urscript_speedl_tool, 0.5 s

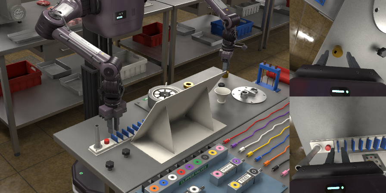R -119 945 1419, 0 100 -1, 74 0 67, 21. L 469 968 2069, 0 100 0, -37 0 -93, 58. Base. Camera 1013, 1 49 87, 100 -1 0

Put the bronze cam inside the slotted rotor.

speedl(in_tool([0.000, 0.000, 0.000, 0.00, 0.00, 0.00]), a=5) # right
rq_move(207) # right
speedl(in_tool([0.000, 0.001, 0.018, -0.01, 0.01, 0.00]), a=5) # left
rq_move(213) # left
set_base([0.000, 0.000, 0.000])
